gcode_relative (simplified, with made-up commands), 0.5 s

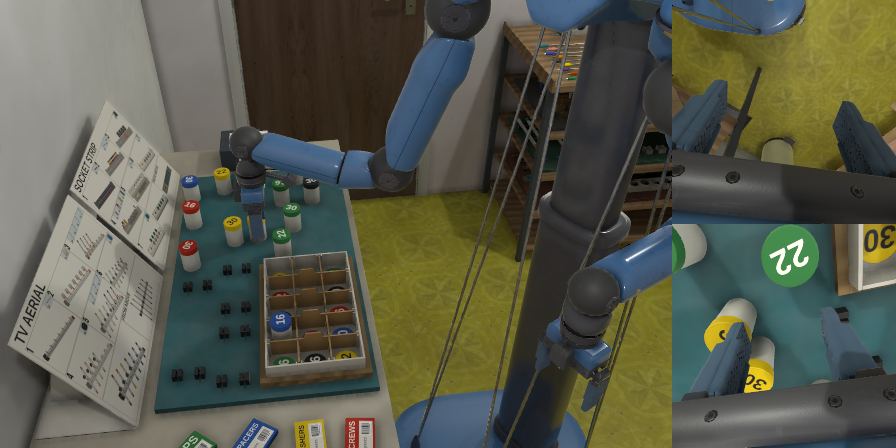R 365 -530 105, 0 1 -100, 52 85 0, 62. L 169 211 117, 0 0 -100, 5 100 0, 94. Base. Camera 885 564 1042, -44 -65 -62, -81 58 -3

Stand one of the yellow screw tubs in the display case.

T1 G91 G1 X-19.5 Y-49.3 Z0.6 A-0.1 B-0.2 C-14.7 S62.5
